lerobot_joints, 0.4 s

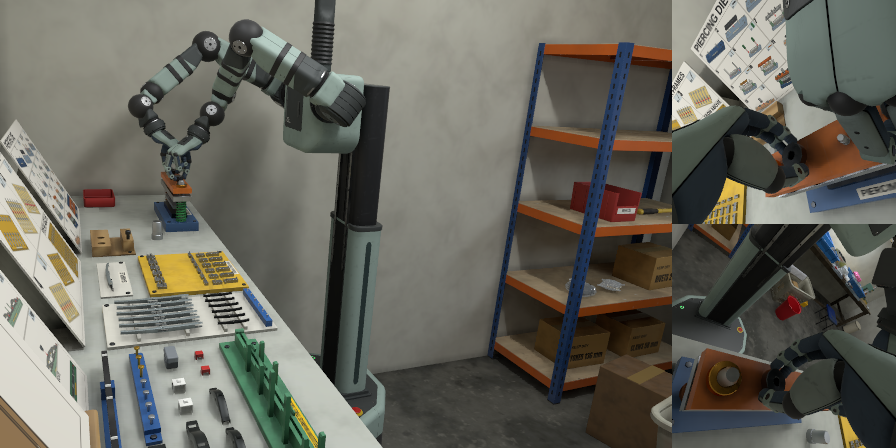R joints 120 4 8 80 -34 -67 -115, 462 -110 143, 1 1 -100, -84 55 0, 21, tips 13 21 104, 20 54 105, 6 55 105, -8 36 47. L joints 125 -14 54 105 66 5 45, 464 -6 143, 0 -1 -100, -94 -35 0, 21, tips 13 -22 104, 20 -56 105, 5 -56 105, -8 -36 47. Torso joints 801. Base. Camera 734 1626 470, -41 -87 -26, -91 41 8
{"right_j1.pos": 120.1, "right_j2.pos": 3.7, "right_j3.pos": 8.2, "right_j4.pos": 79.5, "right_j5.pos": -34.1, "right_j6.pos": -67.3, "right_j7.pos": -114.8, "right_grip.pos": 26, "right_thumb_x.pos": 12.9, "right_thumb_y.pos": 20.9, "right_thumb_z.pos": 104.3, "right_index_x.pos": 20.0, "right_index_y.pos": 54.4, "right_index_z.pos": 104.8, "right_middle_x.pos": 5.8, "right_middle_y.pos": 55.2, "right_middle_z.pos": 105.4, "right_ring_x.pos": -8.1, "right_ring_y.pos": 35.7, "right_ring_z.pos": 47.1, "left_j1.pos": 124.6, "left_j2.pos": -13.5, "left_j3.pos": 53.5, "left_j4.pos": 105.5, "left_j5.pos": 65.8, "left_j6.pos": 4.5, "left_j7.pos": 44.6, "left_grip.pos": 26, "left_thumb_x.pos": 13.1, "left_thumb_y.pos": -22.3, "left_thumb_z.pos": 104.4, "left_index_x.pos": 20.2, "left_index_y.pos": -55.9, "left_index_z.pos": 105.0, "left_middle_x.pos": 4.7, "left_middle_y.pos": -55.6, "left_middle_z.pos": 105.1, "left_ring_x.pos": -8.5, "left_ring_y.pos": -35.6, "left_ring_z.pos": 47.2, "t1.pos": 801.2, "forward.pos": 0.0, "left.pos": 0.0, "turn_left.pos": 0.0}

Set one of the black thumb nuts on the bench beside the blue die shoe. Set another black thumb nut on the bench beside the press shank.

{"right_j1.pos": 120.4, "right_j2.pos": 3.8, "right_j3.pos": 8.3, "right_j4.pos": 79.8, "right_j5.pos": -34.0, "right_j6.pos": -67.3, "right_j7.pos": -114.5, "right_grip.pos": 8, "right_thumb_x.pos": 13.0, "right_thumb_y.pos": 28.9, "right_thumb_z.pos": 102.3, "right_index_x.pos": 19.1, "right_index_y.pos": 51.3, "right_index_z.pos": 103.8, "right_middle_x.pos": 5.4, "right_middle_y.pos": 49.4, "right_middle_z.pos": 102.9, "right_ring_x.pos": -8.1, "right_ring_y.pos": 35.7, "right_ring_z.pos": 47.0, "left_j1.pos": 124.8, "left_j2.pos": -13.4, "left_j3.pos": 53.5, "left_j4.pos": 105.2, "left_j5.pos": 65.6, "left_j6.pos": 4.0, "left_j7.pos": 44.1, "left_grip.pos": 8, "left_thumb_x.pos": 13.9, "left_thumb_y.pos": -33.9, "left_thumb_z.pos": 101.1, "left_index_x.pos": 19.3, "left_index_y.pos": -50.6, "left_index_z.pos": 103.2, "left_middle_x.pos": 4.7, "left_middle_y.pos": -49.7, "left_middle_z.pos": 103.2, "left_ring_x.pos": -8.4, "left_ring_y.pos": -35.6, "left_ring_z.pos": 47.2, "t1.pos": 801.2, "forward.pos": -0.1, "left.pos": 0.0, "turn_left.pos": 0.0}
